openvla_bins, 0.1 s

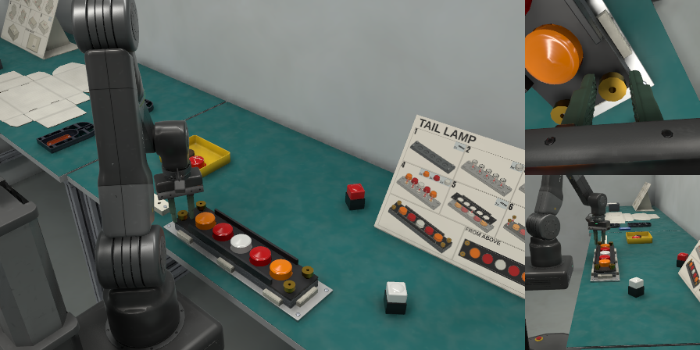R -201 100 1384, 2 83 55, -95 18 -24, 32. Base. Camera 902, -2 -83 -55

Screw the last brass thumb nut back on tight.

128 127 128 127 94 105 75 128 128 128
